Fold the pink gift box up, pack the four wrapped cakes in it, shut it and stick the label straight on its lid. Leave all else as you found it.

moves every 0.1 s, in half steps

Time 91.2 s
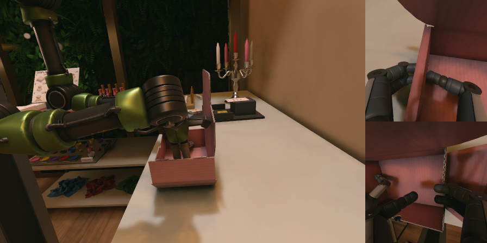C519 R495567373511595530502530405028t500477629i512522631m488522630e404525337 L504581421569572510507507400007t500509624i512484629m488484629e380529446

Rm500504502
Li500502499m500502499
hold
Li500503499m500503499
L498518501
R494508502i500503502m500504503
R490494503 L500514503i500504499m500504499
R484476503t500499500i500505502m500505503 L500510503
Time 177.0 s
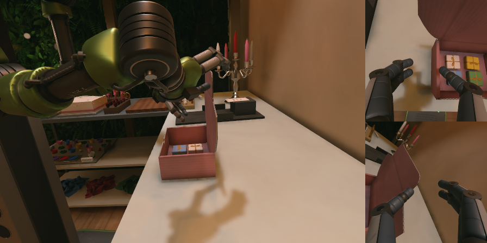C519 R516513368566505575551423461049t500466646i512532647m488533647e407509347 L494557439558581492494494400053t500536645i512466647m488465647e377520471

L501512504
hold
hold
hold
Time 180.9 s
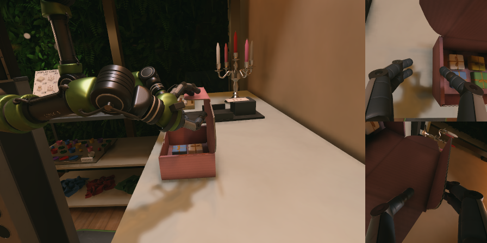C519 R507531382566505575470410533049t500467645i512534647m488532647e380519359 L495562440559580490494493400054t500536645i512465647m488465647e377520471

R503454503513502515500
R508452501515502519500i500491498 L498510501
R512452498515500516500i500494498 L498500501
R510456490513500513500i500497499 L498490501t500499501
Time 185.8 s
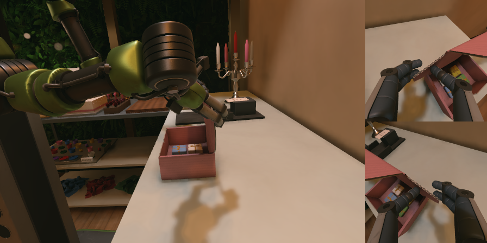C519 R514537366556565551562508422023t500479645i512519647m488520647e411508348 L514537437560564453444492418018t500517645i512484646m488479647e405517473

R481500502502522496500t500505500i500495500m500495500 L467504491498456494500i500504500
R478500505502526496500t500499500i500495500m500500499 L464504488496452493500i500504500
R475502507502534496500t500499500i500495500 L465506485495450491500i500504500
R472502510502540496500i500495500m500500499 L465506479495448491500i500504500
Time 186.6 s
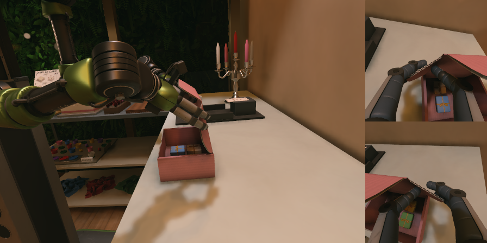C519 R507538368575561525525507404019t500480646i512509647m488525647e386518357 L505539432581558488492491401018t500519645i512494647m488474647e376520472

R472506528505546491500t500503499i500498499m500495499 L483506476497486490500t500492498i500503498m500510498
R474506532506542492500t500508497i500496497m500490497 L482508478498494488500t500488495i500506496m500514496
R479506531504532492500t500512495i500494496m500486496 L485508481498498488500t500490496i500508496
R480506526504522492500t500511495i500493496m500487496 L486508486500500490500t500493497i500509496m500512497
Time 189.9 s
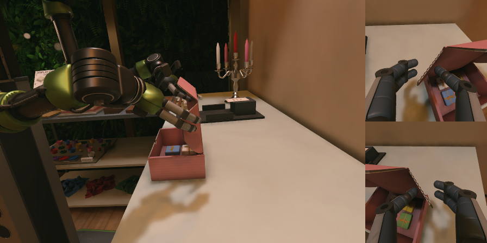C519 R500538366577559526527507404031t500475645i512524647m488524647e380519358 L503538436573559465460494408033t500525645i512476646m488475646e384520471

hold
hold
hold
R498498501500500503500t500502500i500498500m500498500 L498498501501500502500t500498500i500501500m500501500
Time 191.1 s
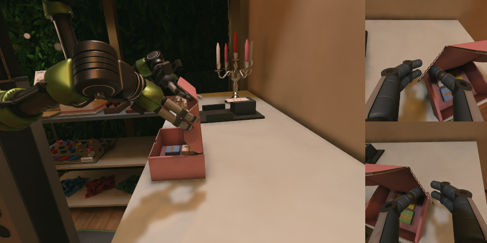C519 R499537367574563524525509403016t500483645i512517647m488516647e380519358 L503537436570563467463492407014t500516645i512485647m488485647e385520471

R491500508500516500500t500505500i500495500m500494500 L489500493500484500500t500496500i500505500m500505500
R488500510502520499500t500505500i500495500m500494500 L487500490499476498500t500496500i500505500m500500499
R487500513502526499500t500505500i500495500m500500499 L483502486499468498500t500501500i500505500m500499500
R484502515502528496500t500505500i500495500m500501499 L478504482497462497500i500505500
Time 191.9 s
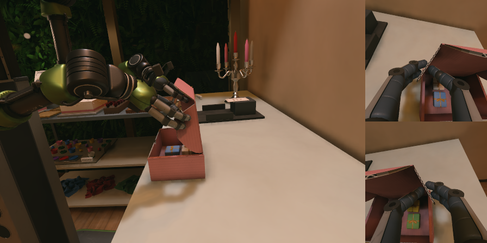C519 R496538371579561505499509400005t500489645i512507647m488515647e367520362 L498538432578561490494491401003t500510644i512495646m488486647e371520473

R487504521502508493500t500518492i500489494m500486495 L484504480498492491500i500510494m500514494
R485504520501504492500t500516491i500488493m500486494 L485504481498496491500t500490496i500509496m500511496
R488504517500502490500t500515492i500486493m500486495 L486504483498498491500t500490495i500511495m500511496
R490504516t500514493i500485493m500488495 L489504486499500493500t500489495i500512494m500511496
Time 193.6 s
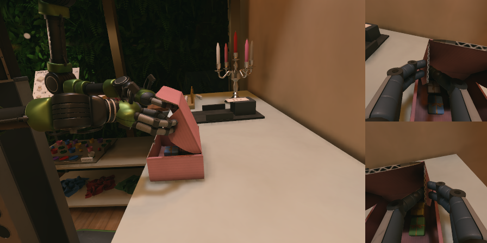C519 R487543375594534504500511401000t500494644i512509647m488510646e350519363 L488544427593534489493489401000t500508644i512492646m488491645e358517480

R467534498512486480500i500485493 L467536504487512485500
R470536498513484484500 L471538503484516487500t500493496
R473538499511482485500t500510495i500488495 L475538505487518487500i500512495m500503499
R476538499507484484500 L477540503490516485500i500510496
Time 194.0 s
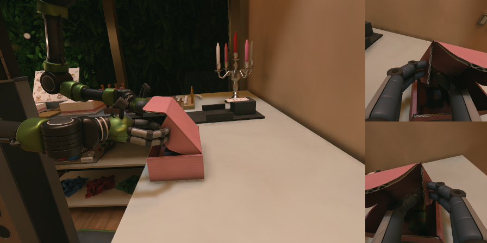C519 R482549375596524514510517402000t500494644i512508645m488511646e348518365 L484549427595525479484482403000t500508644i512494645m488490645e354516479

R479538499504486483500 L480540504494514484500
R482538500502488483500 L484538503497512484500
R486536499499488486500i500490497 L487536503500512484500
R489534499497488487500 L490532503501510486500
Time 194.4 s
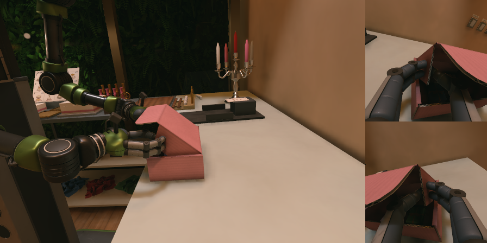C519 R479555375597514521518517403000t500493645i512507645m488511646e350519366 L481555428595516473475483405000t500509644i512494645m488490646e354516477

R492528499495490488500 L491528502503508487500
R494522499495492491500 L496520501504508489500
L497514500
hold
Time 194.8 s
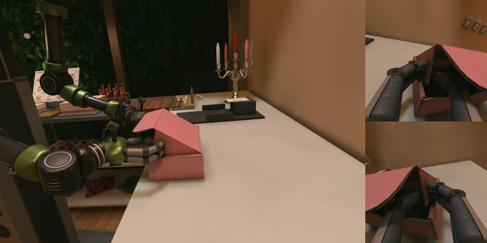C519 R478558374597510524523514404000t500493645i512508645m488511646e353519365 L480558428595511470471486405000t500509644i512494644m488490646e356516476

R500504503
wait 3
Lt500495498i500505499m500502500
Lt500499500i500501500m500501500
L499500498t500502500i500499500m500498500
Lt500503500i500497500m500497500
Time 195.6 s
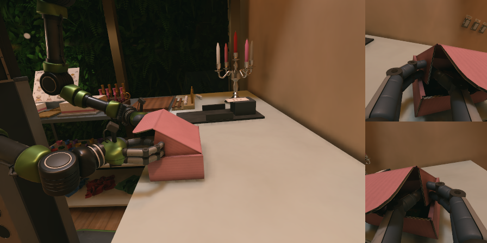C519 R478558374597510524523514404000t500493645i512508645m488511646e353519365 L479559428595511469471486405002t500510644i512492645m488488646e356517475

L496498501t500500499i500500499m500499500
L490498503t500501500i500499500m500499500
L476496509t500505501i500494501m500495500
L459494513t500507501i500491501m500493500
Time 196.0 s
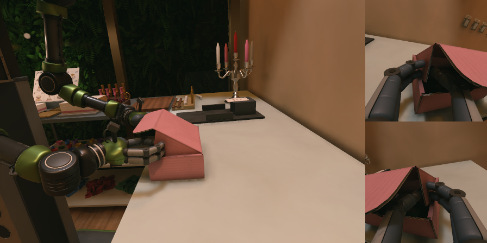C519 R478558374597510524523513404000t500493645i512507645m488511646e353519365 L477559429594511469471486405009t500513644i512488646m488485646e355516476

R500498503500500500500 L444492520t500508501i500490501m500493500
R501494502 L438492525t500506501i500494501m500497501
R501488502502502499500 L439490527503500500500t500506500i500495500m500497500
R501484502504504499500 L442486524507500499500t500504500i500497500
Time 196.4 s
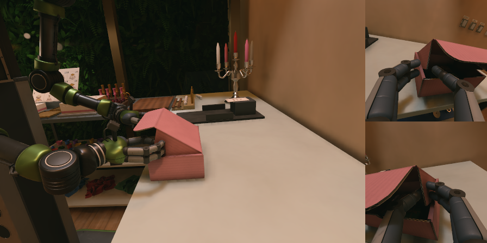C519 R478557375597509523522514403000t500493645i512507646m488511646e353519365 L467557433594512469471487405024t500521645i512480646m488480647e346513475

R501484502504506499500 L443478519520502499500t500505500i500496500m500496500
R501484502 L442466511540506498500
R501486502502504499500 L447454508560510497500t500504500i500495500m500496500
L457446504573512497500t500503500m500497500
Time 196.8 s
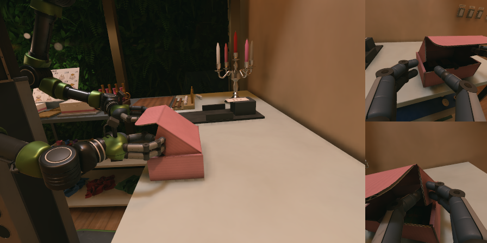C519 R479555375597508521519515403000t500493645i512507646m488511646e351519365 L458552434593518469467510406033t500526645i512476646m488476647e334507475

L472440500578514498500t500504500i500496500m500496500
L486436493581514498500
L498434481578512498500t500504500i500497500m500496500
Rt500508496i500493497m500497499 L505432468577512496500i500497500
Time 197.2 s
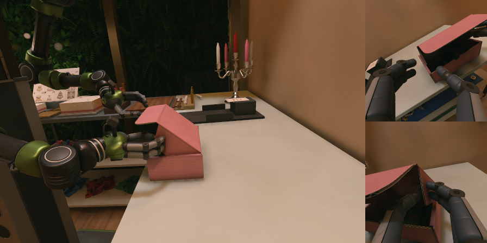C519 R479555375598508520519516403000t500493645i512507646m488511646e351519365 L455542432591532472459550424040t500530645i512472646m488472647e330503485

L510432456576510495500t500504500i500496500m500496500
L514434447577510496500
L523438437580510497500t500505500i500495500m500495500
L538444420584510496500
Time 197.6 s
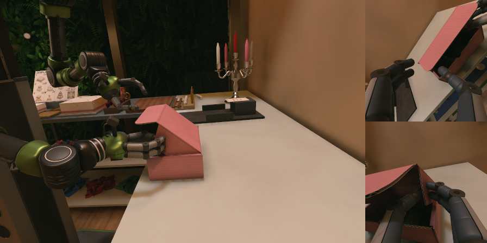C519 R479555375598508520519515403000t500493645i512507646m488511646e351519365 L458532423590540481456578457049t500534645i512468646m488468647e349510497

L550450407586510494500t500505500i500495500m500495500
L558456401580508497500t500503500
L552468408566506498500
L538488430541504500500
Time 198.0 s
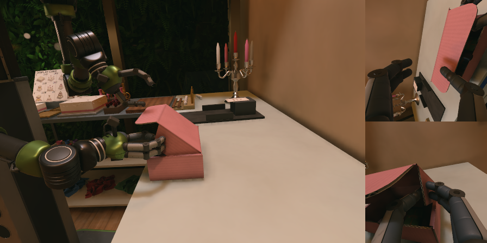C519 R479555375598508520519516403000t500493645i512507646m488511645e351519365 L467525407590543495457590496056t500537645i512464646m488464647e377520477

Rt500510495 L522510454
Rt500512494i500492497m500496499 L512526474
Rt500513494i500491497m500495499 L506530485
Rt500511495i500492497 L502522493
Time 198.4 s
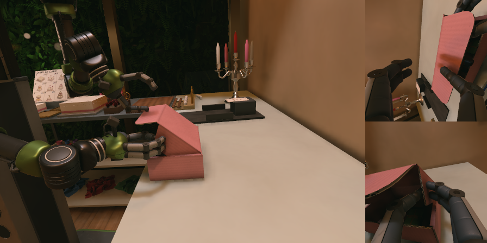C519 R479555375598508520519516403000t500493645i512507646m488511646e351519365 L470529402590544497456590501056t500537645i512464646m488464647e382520470

Rt500508496i500493498m500497500
Ri500493497
hold
Rt500509496
Rt500508496i500494498m500498499
Rt500503499i500498500m500499500 L500498503
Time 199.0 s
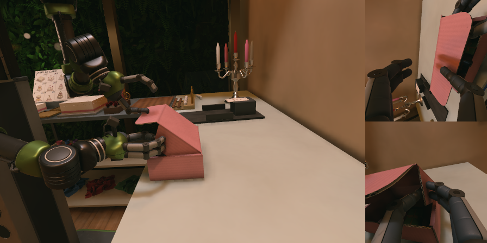C519 R479555375598508520519516403000t500493645i512507646m488511646e351519365 L470530402590544497456590501056t500537645i512464646m488464647e382520470

Rt500499500i500501500m500501500 L501496504
R496500501t500498500i500502500m500502500 L502494506500502500500
R494498499t500501500i500500499m500499500 L501494507
R489498499t500500499i500501500m500501500
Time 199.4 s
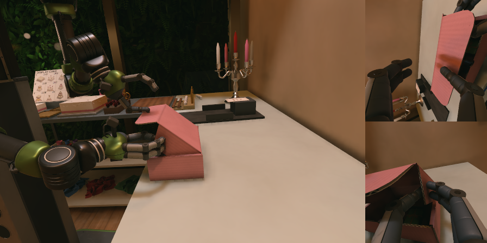C519 R478555375598508521519516403002t500491645i512509646m488512646e351519365 L471529402590544496456590501056t500537645i512464646m488464647e382520470

R483496498t500498500i500502500m500502500 L498496504
R467496494t500489499i500509500m500508500
R448494491t500493500i500504500m500503500
R435494486t500490500i500509500m500508500
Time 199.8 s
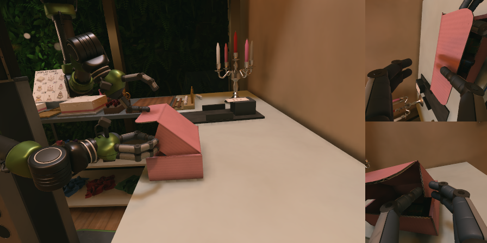C519 R473554373598508521519516403015t500483645i512514646m488517646e347518367 L471529403590544496456590502056t500537645i512464646m488464647e382520470

R432492483t500496500i500505500m500503500
R443494474500500503500t500494500i500508500m500506500
R459494466499500506500t500497500i500505500m500502500
R482492447497500513500t500492500i500509500m500507500
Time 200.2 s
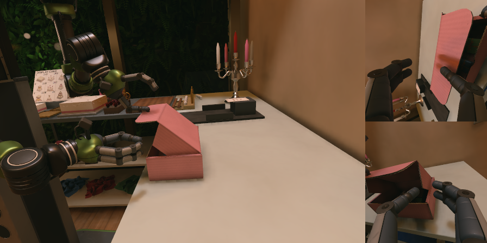C519 R464553369597510521519516403027t500477645i512521646m488522646e341516372 L470529403590544496456590502056t500537645i512464646m488464647e382520470

R497490427497498521500t500497500i500504500m500503500
R511486416495498532500t500491500i500509500m500509500
R521486418493498542500t500497500i500503500m500503500
R552482431490498554500t500491500i500509500m500509500
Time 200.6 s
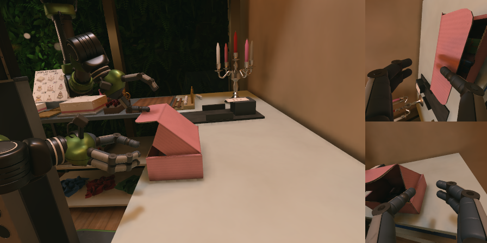C519 R466552356593529522518516403041t500470645i512529646m488529646e347517374 L470529403590544496456590502056t500537645i512464646m488464647e382520470

R591474446488496567500t500497500i500503500m500503500
R630470463487496578500t500491500i500509500m500509500
R653470481486496587500t500497500i500503500m500503500
R658478510485498590500t500491500i500510500m500510500
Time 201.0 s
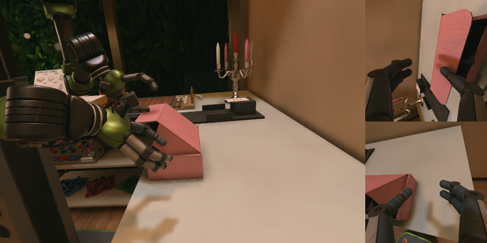C519 R487549350570568521514516402055t500463645i512535646m488535646e368520361 L470529403590544496456590502056t500537645i512464646m488464647e382520470

R649486540485498590500t500498500i500503500m500503500
R636498577486498587500t500490500i500510500m500510500
R623506606485496582500t500498500i500502500m500501500
R597514622486496568500t500491500i500509500m500509500
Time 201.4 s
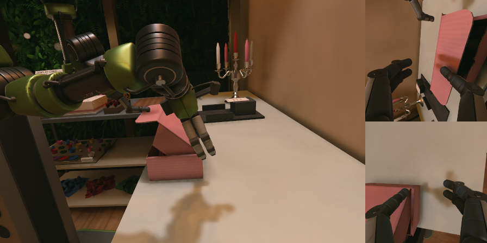C519 R509550362528595514508513401069t500456645i512542646m488542647e406511352 L471529402590544496456590502056t500537645i512464646m488464647e382520470

R567520626491498549500t500499500i500502500m500502500
R533532623494500528500t500493500i500507500m500507500
R508544617t500499500i500501500m500502500
R492550607t500495500i500505500m500505500
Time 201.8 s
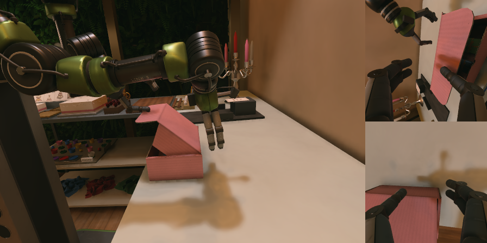C519 R515556382511599511507510401079t500451645i512547647m488547647e423500360 L471529403590544496456590501056t500537645i512464646m488464647e382520471

R488548593
R489536566
hold
hold
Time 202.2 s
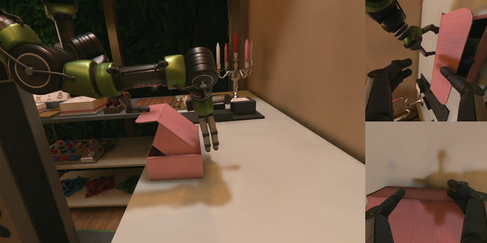C519 R514562393512599511507510401084t500449645i512550647m488550647e422501365 L470529403590544496456590501056t500537645i512464646m488464647e382520471

hold
hold
hold
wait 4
R493508501500498500500 L496500498501500502500
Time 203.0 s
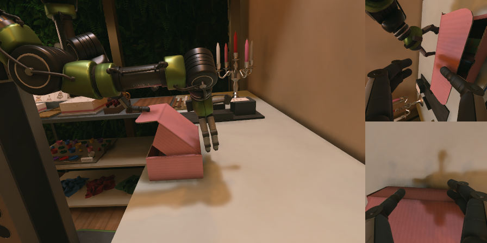C519 R514562392512599511507510401085t500449645i512550647m488550647e422501365 L471529403590544496456590502056t500537645i512464646m488464647e382520471

R487518503 L496504498501498504500
R481526502 L496510498502498509500
R481526502 L500518500500498513500t500500501i500501500m500501500
R486520501 L503530500501500517500t500496500i500503500m500503500
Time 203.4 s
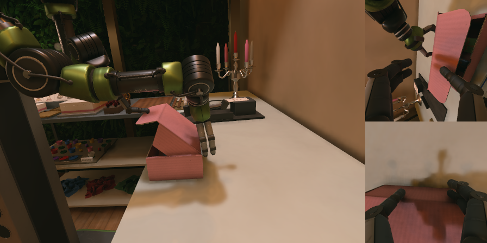C519 R511566393512599511508510401085t500449645i512550647m488550647e421502365 L470531403587549497452587502054t500536645i512464646m488464647e383520469

L507542499501500520500t500492499i500506499m500506499
L510548500501500520500t500488498i500510499m500510499
L513546500500500518500t500503500i500500501m500501500
L516540500501500517500t500508502i500497501m500498501
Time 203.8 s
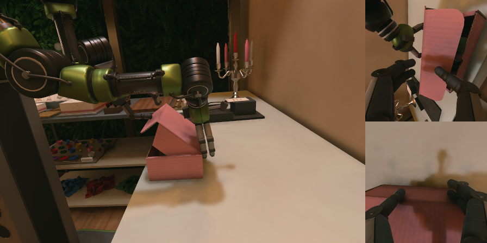C519 R511567393512599511508510401085t500449645i512550647m488551647e420503365 L472539402581558497442581502040t500527644i512470646m488470646e385520467

L518534500500500516500i500497501m500497501
L520530499500500513500t500508502i500499500
L523528499499500511500t500502501i500501500m500501500
L521526501500500510500t500495499i500503499m500504499
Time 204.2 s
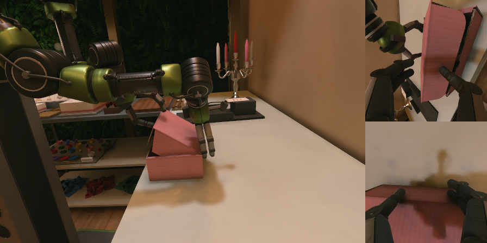C519 R511567393512599511508510401085t500448645i512550647m488551647e420503365 L475544402576565497435576502050t500535646i512468647m488468647e387520464

L518526500500500510500t500488498i500507499m500507499
L510528500502500509500t500480495i500514497m500513497
L504526499501500507500t500480494i500515496m500515496
Rt500499501 L497526500501500507500t500486496i500512497m500511497
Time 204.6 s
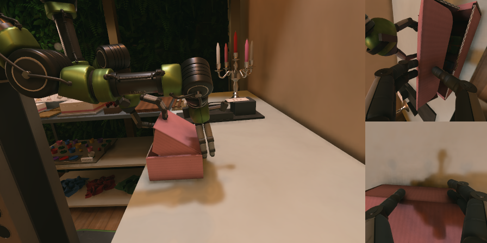C519 R511567393512599511508510401085t500448645i512550647m488551647e420503365 L476549402572569498431572503023t500519642i512479644m488479644e390519463

L493524501499500508500t500505503i500497502m500498502
L493522501500500510500t500503503i500498502m500499502
Rt500499500 L493520501500500510500t500502502m500498502
Ri500499500m500499500 L493516501500500510500i500501500m500501500
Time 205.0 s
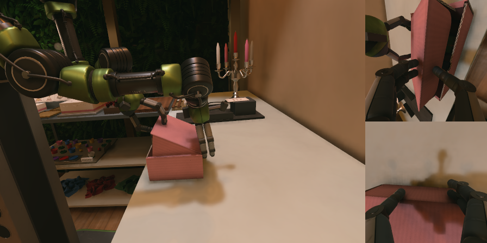C519 R511567393512599511508510401085t500448646i512550647m488551647e420503365 L475552402568573498427568503027t500521644i512477646m488477646e390519462

Rt500503500i500497500m500496500 L490514500499500508500
Rt500507500i500494500m500493500 L488514502499500508500
Rt500509499i500493500m500493500 L484514500499500508500i500501500m500501500
Ri500497500m500496500 L478514502501500507500t500499500i500501500m500501500
